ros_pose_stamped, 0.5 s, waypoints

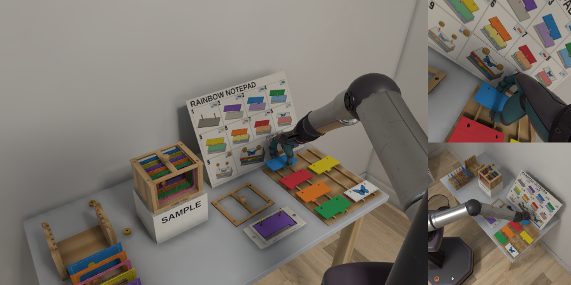R 740 205 43, 1 0 -100, 79 61 0, 47, tips 15 14 124, 24 76 125, 6 76 125, -10 40 61, -21 40 56. Base. Camera -268 314 811, 81 10 -57, 12 -99 -1
pose: {position: {x: 0.7401, y: 0.2054, z: 0.0426}, orientation: {x: 0.442, y: 0.897, z: 0.001, w: 0.003}}
gripper: {position: 0.0470}
thumb: {thumb_x: 0.0153, thumb_y: 0.0143, thumb_z: 0.1243}
index: {index_x: 0.0242, index_y: 0.0761, index_z: 0.1251}
middle: {middle_x: 0.0062, middle_y: 0.0764, middle_z: 0.1247}
ring: {ring_x: -0.0097, ring_y: 0.0401, ring_z: 0.0613}
little: {little_x: -0.0214, little_y: 0.0398, little_z: 0.0556}
base: {forward: 0.0000, left: 0.0000, turn_left: 0.000}

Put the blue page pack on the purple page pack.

pose: {position: {x: 0.7367, y: 0.2061, z: 0.0616}, orientation: {x: 0.442, y: 0.897, z: 0.000, w: 0.003}}
gripper: {position: 0.0322}
thumb: {thumb_x: 0.0158, thumb_y: 0.0190, thumb_z: 0.1238}
index: {index_x: 0.0240, index_y: 0.0736, index_z: 0.1247}
middle: {middle_x: 0.0062, middle_y: 0.0754, middle_z: 0.1250}
ring: {ring_x: -0.0105, ring_y: 0.0409, ring_z: 0.0608}
little: {little_x: -0.0213, little_y: 0.0405, little_z: 0.0550}
